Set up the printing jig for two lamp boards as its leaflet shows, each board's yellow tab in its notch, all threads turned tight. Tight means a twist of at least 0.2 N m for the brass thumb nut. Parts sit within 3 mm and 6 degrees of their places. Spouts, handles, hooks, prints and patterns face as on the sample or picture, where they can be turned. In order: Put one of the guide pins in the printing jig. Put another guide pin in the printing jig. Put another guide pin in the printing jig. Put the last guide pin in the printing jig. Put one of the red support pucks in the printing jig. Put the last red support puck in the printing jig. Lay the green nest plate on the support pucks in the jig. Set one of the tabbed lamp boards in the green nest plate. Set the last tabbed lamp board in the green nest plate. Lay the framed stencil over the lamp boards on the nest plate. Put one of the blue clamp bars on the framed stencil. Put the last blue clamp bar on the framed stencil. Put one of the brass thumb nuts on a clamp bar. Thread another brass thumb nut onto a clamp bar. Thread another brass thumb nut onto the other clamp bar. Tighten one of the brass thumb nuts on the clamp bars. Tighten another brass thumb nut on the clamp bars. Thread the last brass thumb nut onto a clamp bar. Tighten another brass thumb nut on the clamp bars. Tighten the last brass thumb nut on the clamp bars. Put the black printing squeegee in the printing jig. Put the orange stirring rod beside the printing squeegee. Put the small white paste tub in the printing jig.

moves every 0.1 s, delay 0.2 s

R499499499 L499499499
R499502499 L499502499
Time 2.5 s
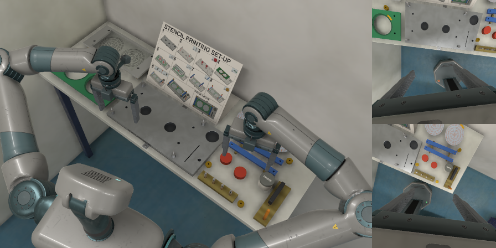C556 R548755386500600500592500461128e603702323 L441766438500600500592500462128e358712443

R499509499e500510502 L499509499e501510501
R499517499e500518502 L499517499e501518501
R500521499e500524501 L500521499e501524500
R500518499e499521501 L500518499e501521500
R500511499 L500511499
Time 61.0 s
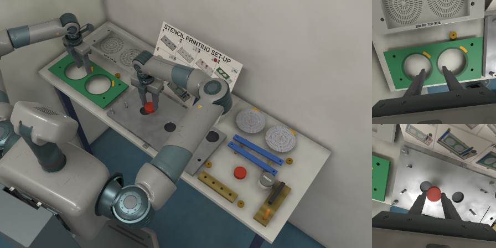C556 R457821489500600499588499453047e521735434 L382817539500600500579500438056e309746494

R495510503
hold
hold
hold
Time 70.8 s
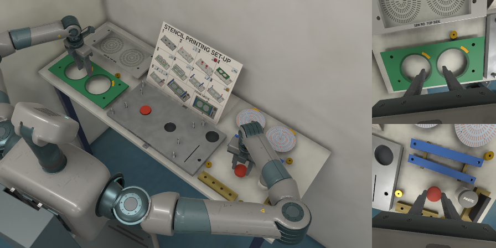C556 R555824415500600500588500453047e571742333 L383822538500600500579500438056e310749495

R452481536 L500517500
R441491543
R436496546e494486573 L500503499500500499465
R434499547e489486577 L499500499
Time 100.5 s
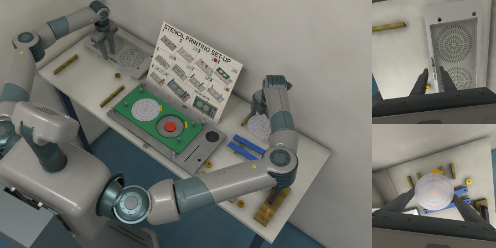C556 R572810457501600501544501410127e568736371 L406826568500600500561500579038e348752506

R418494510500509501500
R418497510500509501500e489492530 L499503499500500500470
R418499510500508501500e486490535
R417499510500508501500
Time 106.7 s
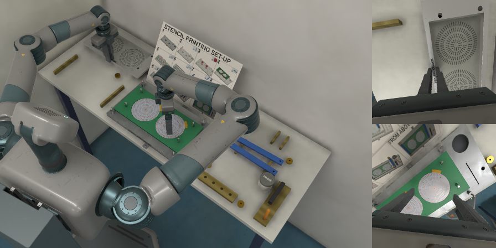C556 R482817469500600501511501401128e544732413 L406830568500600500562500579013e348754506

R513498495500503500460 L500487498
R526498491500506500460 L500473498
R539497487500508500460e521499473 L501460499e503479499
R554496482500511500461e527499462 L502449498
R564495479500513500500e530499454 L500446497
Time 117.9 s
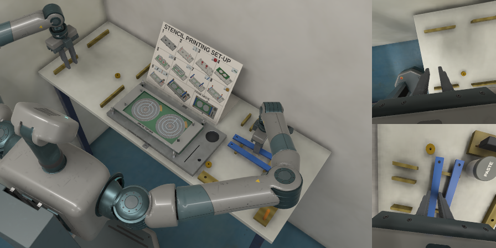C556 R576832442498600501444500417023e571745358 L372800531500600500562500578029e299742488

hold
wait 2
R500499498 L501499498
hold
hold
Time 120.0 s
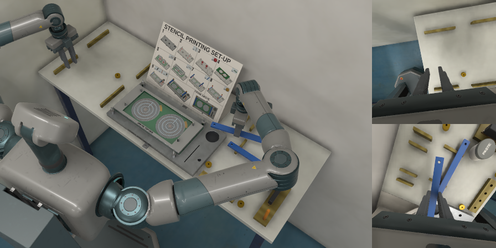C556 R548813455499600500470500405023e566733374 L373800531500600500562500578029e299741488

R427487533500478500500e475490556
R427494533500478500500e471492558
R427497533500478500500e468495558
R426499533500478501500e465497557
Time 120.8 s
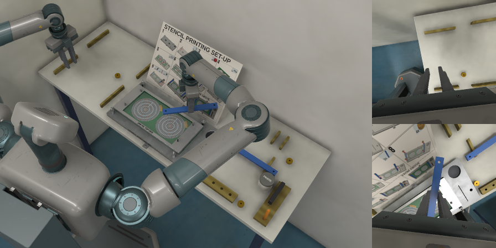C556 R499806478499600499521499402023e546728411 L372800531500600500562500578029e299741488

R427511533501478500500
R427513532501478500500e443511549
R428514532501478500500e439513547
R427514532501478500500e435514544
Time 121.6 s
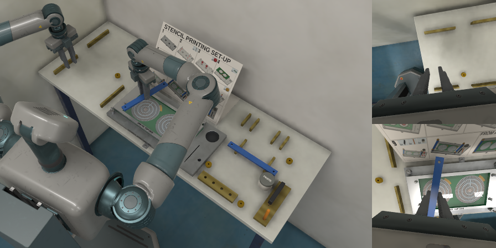C556 R450815500500600499567499426023e506736442 L372800531500600500562500578029e299741488

R471505513501491501500
R485502507501495500500
hold
hold
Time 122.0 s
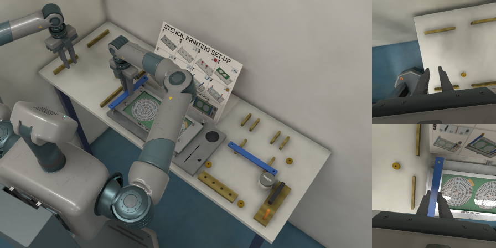C556 R435818507500600499578500437023e494739447 L372800531500600500562500578029e299741488

hold
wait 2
R501498498
R502498498
hold
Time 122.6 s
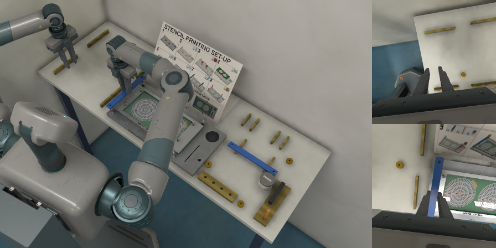C556 R434818508500600500578500438023e493739447 L372800531500600500562500578029e299741488

hold
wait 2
R500499498500500501500
R500500498499500502500
hold
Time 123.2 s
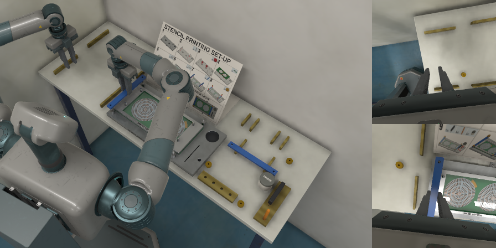C556 R434818507500600500578500438023e494739447 L372800531500600500562500578029e299741488

R501500498498500502500
R501502498
R501504498
R500505498
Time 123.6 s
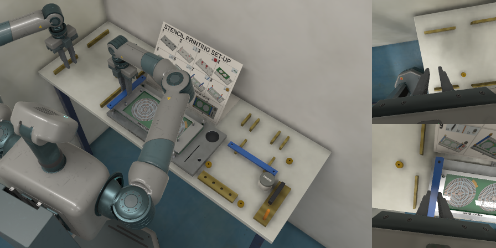C556 R434819507498600498578500438023e494741447 L372800531500600500562500578029e299741488

R500505499
R500505499
R500505499
R501505498
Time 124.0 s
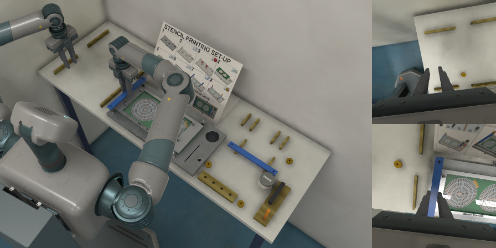C556 R434821507497600497578500438023e494742447 L372800531500600500562500578029e299741488

R501505498
R501505498
R500505499
R500505499
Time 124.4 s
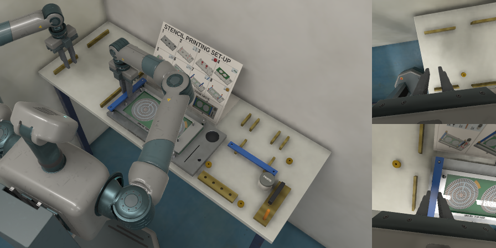C556 R435823507497600497578500438023e494743447 L372800531500600500562500578029e299741488

R500506498
R500505498
R500505498
hold
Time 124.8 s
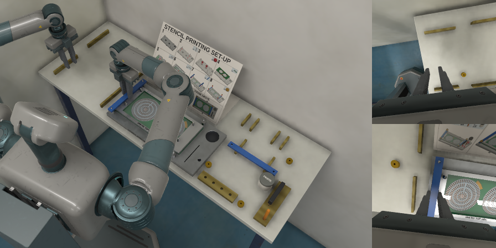C556 R434825507498600497578500438023e494745447 L372800531500600500562500578029e299741488

hold
hold
R501499499500500500500
hold
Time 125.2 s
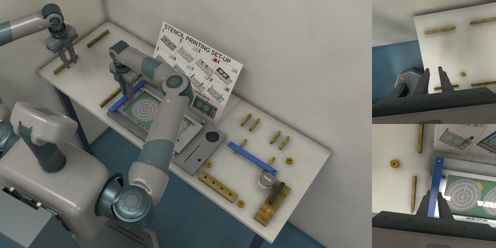C556 R434825507498600498578500438023e494745447 L372800531500600500562500578029e299741488

hold
hold
hold
R500498498
hold
hold
R500499498500500500516
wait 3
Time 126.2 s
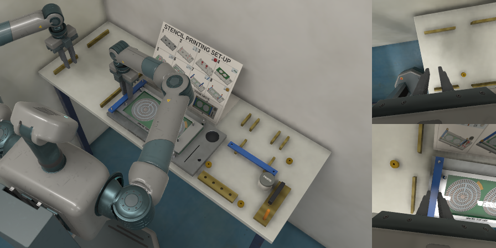C556 R434825507498600498578500438039e494744447 L372800531500600500562500578029e299741488

R501499499
R501497499
R502493497500500501500
R508485494500502501500
R517478489500505501500
R530476481500510500500
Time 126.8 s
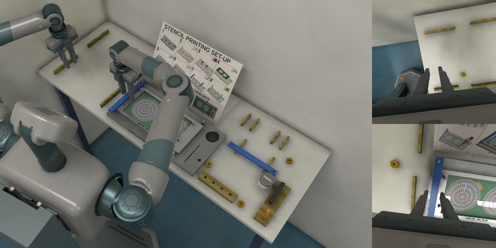C556 R435824507498600498578500438039e495744447 L372800531500600500562500578029e299741488

R543479474500514500500
R555487468500518500500
R562493464500521500500
R566497461500522500500
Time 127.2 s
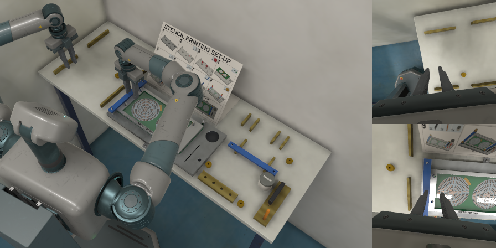C556 R445818501497600498571501429039e509738441 L372800531500600500562500578029e299741488

R567499460500522500500e559492460
R567499460499522500500
R566499460499522499505
R566499460499523499500
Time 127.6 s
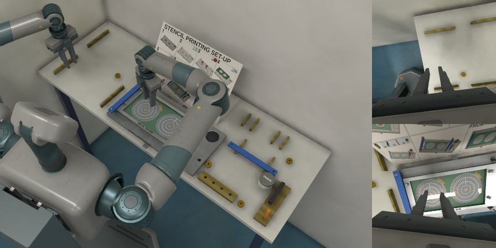C556 R470817488497600500548501412039e530735427 L372800531500600500562500578029e299741488

R567499460500522499500
R567499460500522499500
R567499460500522499500e541498445
R567499460499523500500e537498444
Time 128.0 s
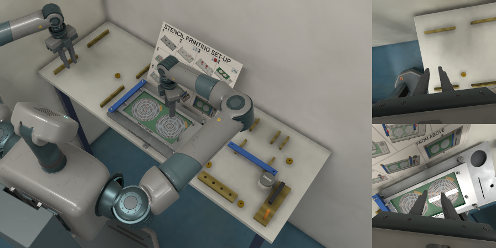C556 R489817477498600501527501404044e548734410 L372800531500600500562500578029e299741488

R567499461499523500500
R567500461499522500500
R567500461500522499500
R567500460500522499500
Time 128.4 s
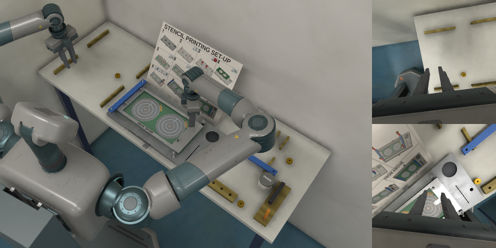C556 R512817464498600501501501400044e560734390 L372800531500600500562500578029e299741488

R567501460499522499500e519504445
R566501460499522499500e516504445
R566502460499522499500e513506447
R566502460499523499500e510506450
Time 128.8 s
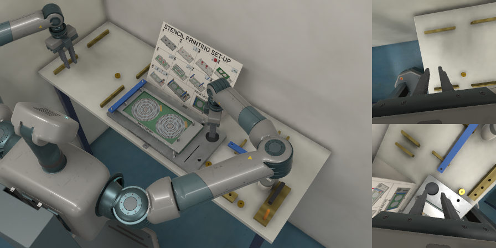C556 R534817451499600501475501403044e568736370 L373800531500600500562500578029e299741488

R565502461499522499500
R560502465500520499500
R552502469500517499500
R538502477500513499500
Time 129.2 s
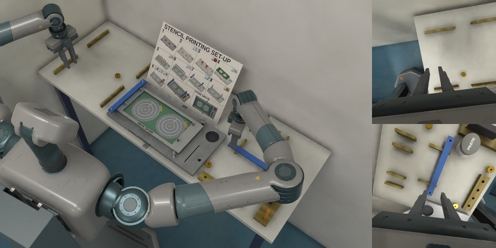C556 R556818439499600501451500413044e571738353 L373800531500600500562500578029e299741488

R525501484499509499500
R513500492
R505499496
hold
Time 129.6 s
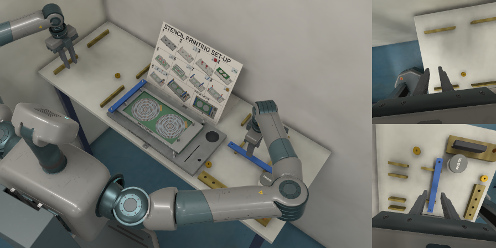C556 R569819432500600500439500421044e571740347 L373800531500600500562500578029e299741488

hold
hold
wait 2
R498499500
hold
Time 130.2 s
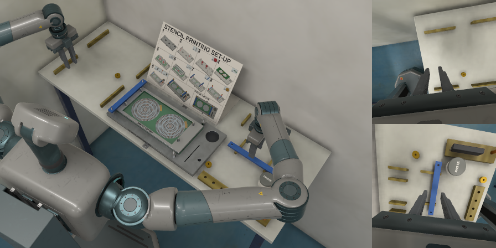C556 R570819431500600500438500421044e571740346 L373800531500600500562500578029e299741488

hold
hold
R499500500
R499503500
R499507499
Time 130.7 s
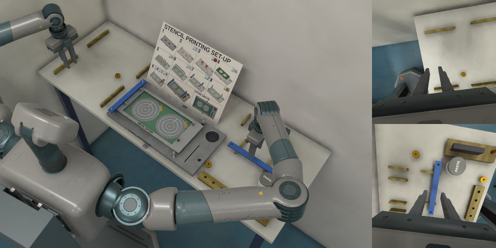C556 R570819431500600500438500421044e571740347 L373800531500600500562500578029e299741488

R499515499
R499523499501500500500
R499529499e500507505
R499530498
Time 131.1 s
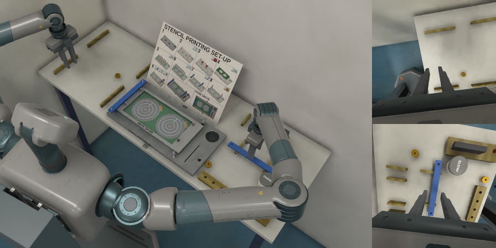C556 R569824431500600500438500421044e571741347 L373800531500600500562500578029e299741488

R499523499
R499516499
hold
R499504499
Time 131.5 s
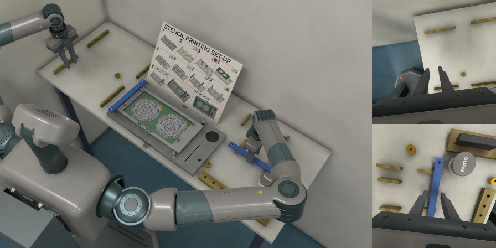C556 R569832431500600500438500421044e572744348 L373800531500600500562500578029e299742488

hold
hold
R499499499500500500471
hold
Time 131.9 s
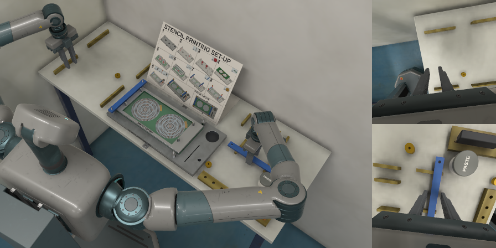C556 R569833431500600501438501421044e572744348 L373800531500600500562500578029e299742488

hold
hold
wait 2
R500493499
R500486499
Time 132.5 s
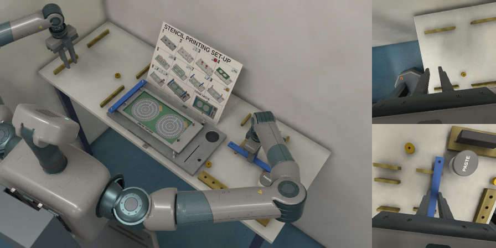C556 R569833431500600500438501421023e572744348 L373800531500600500562500578029e299742488

R500473500
R498463500500501500500
R494459501500504500500
R488463503500508500500
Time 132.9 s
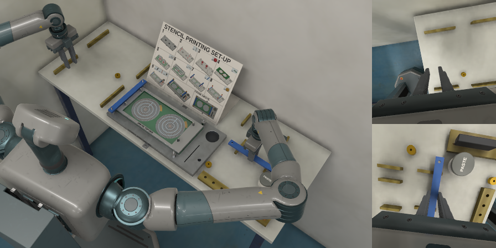C556 R569826431500600501438501421023e571742347 L373800531500600500562500578029e299742488

R476474507500516500500
R464484512500524500500e498489518
R451492516500533500500e497489527
R442497519500540500500e496489533
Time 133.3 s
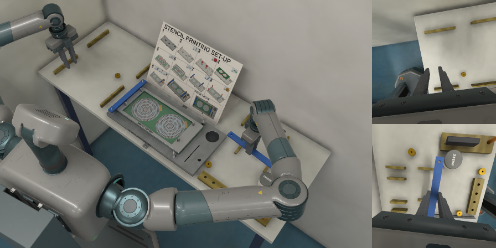C556 R563817434501600501427501432023e571738349 L373800531500600500562500578029e299742488

R436498520500544500500e494488540
R434499521500545501500
R434499521500546501500
R434499521501546501500
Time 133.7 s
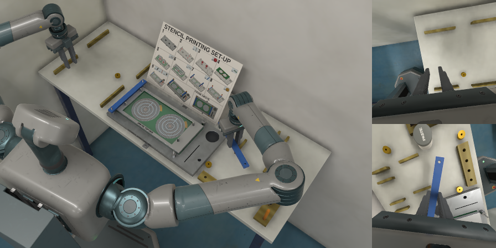C556 R540816441501600500402501480023e569734361 L373800531500600500562500578029e299742488

R434499521501546500500e484489553
R434499520501545500500e482489553
R439499519500542500500e480489552
R447500517500537501500e480492546
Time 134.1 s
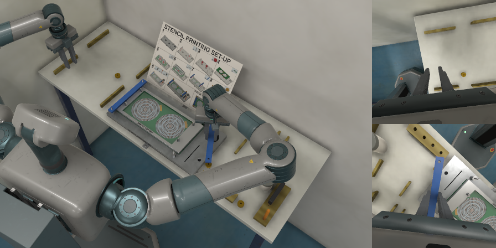C556 R521816447501600500403501526023e565731377 L373800531500600500562500578029e299742488

R460502512500529501500
R473504508501520501500
R485504503501511500500
hold
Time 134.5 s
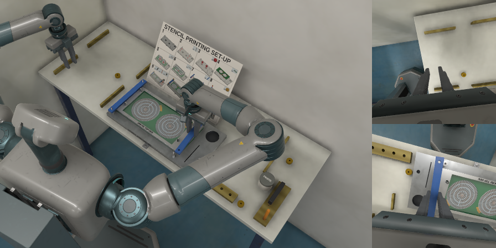C556 R506817453501600500419501559023e559729390 L372800531500600500562500578029e299742488

hold
hold
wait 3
R501499499
hold
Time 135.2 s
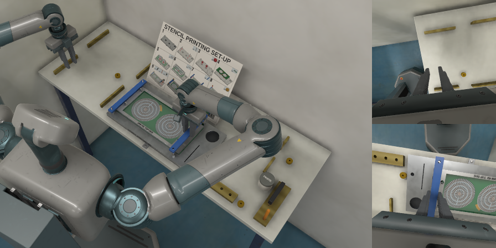C556 R504818453501600500421501562023e558729391 L372800531500600500562500578029e299742488

R501499498
R501499498
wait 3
R500499499500500501500
R499500499
R499502499
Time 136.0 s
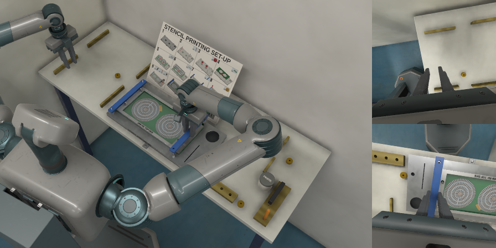C556 R504818453501600500421501562023e558729391 L372800531500600500562500578029e299742488

R499504499500500501500
R500505499
R500506499
R500506499
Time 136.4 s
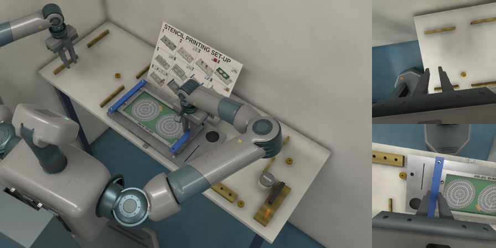C556 R504819453500600500421500562023e559730391 L372800531500600500562500578029e299742488

R500506499
R500505498
R500505498
R500506498
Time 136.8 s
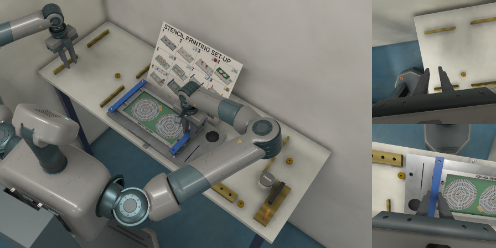C556 R504822453499600500421500562023e559731391 L372800531500600500562500578029e299742488

R500506499
R500506499
R501506499
R501506499
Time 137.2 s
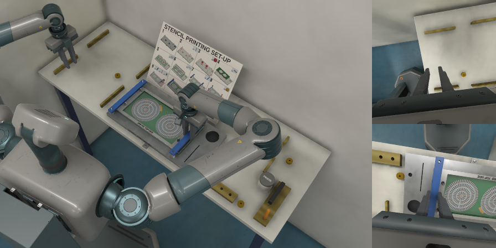C556 R504824453499600500421500562023e559733392 L372800531500600500562500578029e299742488

R500505499
R500504499
hold
R500501498
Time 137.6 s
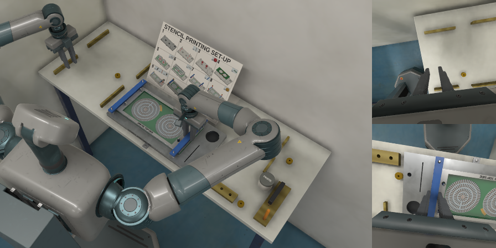C556 R504826453500600500421500562023e559734392 L372800531500600500562500578029e299742488

hold
hold
R500499499500500500500
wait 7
R500499498500500500516
hold
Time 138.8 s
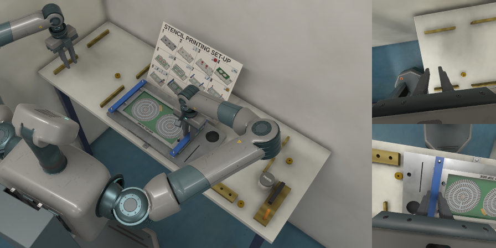C556 R504826453500600500421500562023e559734392 L372800531500600500562500578029e299742488

hold
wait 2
R501495498500499500500
R502491497500496501500
R504483493500491501500
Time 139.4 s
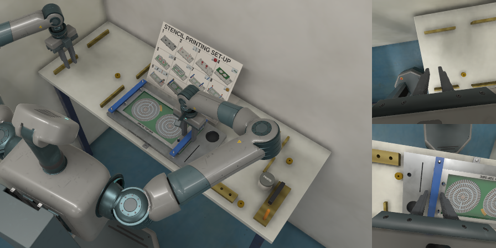C556 R504825453500600500421500561039e559734392 L372800531500600500562500578029e299742488

R507480488500484500500
R511482483500475500500
R514489479500468500500
R517495475500462500500e512502472
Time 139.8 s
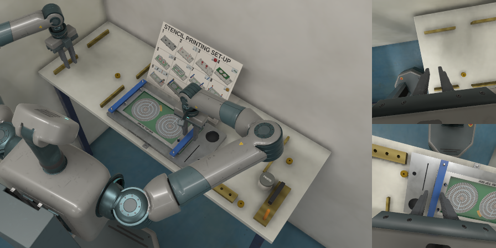C556 R506820450500600500412500548039e561732388 L372800531500600500562500578029e299742488

R519498473500460500500e512503470
R519501472500458500500e511504470
R519503472500458500505e511506469
R519506472500457500500
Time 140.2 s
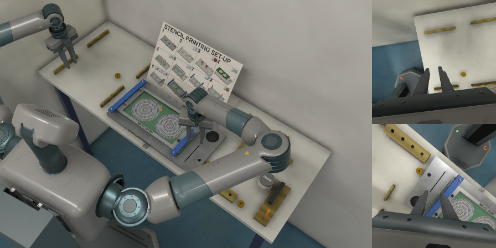C556 R512819442500600500400500505039e565732378 L372800531500600500562500578029e299742488

R519508473500457500500
R518510472500458500500
R518510473500459500500
R517510475500463500500e506507471
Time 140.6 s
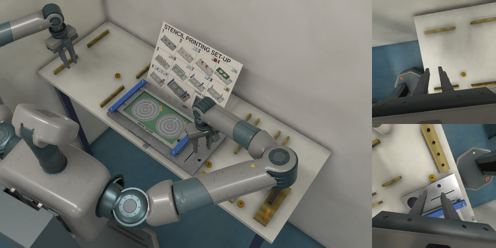C556 R518822433500600500410500457044e568736366 L372800531500600500562500578029e299742488

R514509479500468500500e504506477
R510506485500476500500 L500499499
R506503490500484500500
R503502494
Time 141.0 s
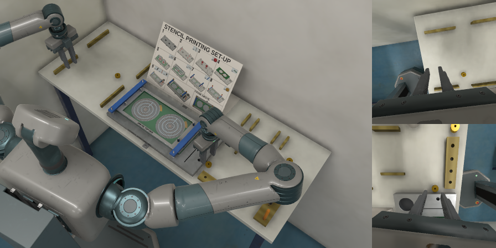C556 R523825426500600500432500426044e570738357 L373800531500600500562500578029e299742488

R501501496500496500500
R500500498
hold
hold
